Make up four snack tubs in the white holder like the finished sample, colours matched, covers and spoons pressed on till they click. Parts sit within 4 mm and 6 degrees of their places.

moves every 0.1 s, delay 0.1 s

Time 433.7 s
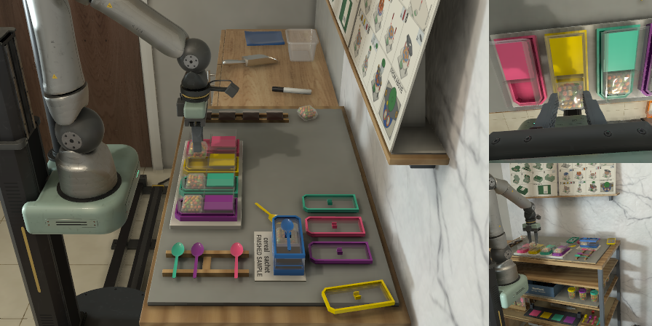C532 R472680552499600500499500400038e394575559

R500509500
R500503500500500500517
hold
hold
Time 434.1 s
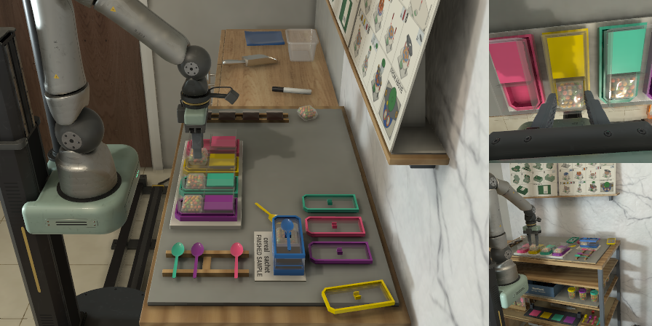C532 R472683552499600500499500400055e396575559

hold
hold
hold
R504485504500499499500
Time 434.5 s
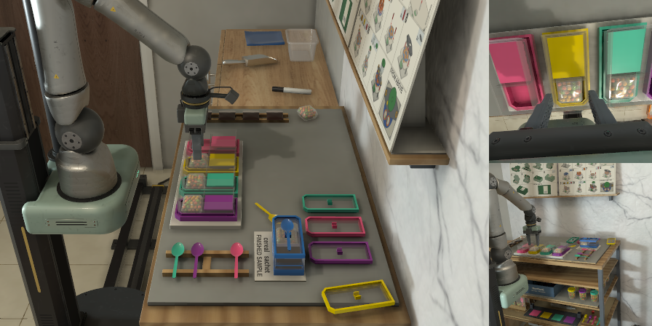C532 R472683552500600500499500400055e396575559

R510473510500498500500
R520478521500496500500
R532490531500495500500
R537497536500494500500
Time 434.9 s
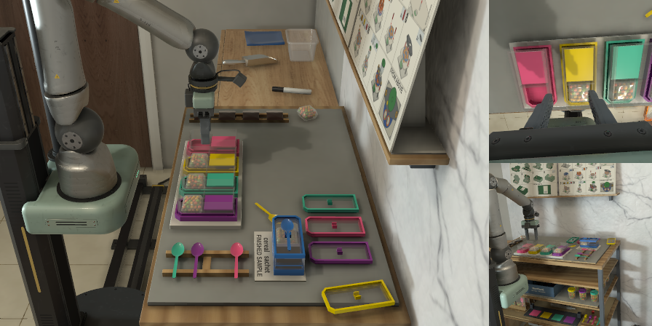C532 R478675559500600500504500400055e396575559

R537499536500494500500
R537500536500494500500
R537500537500494500500
R537501536501493500500
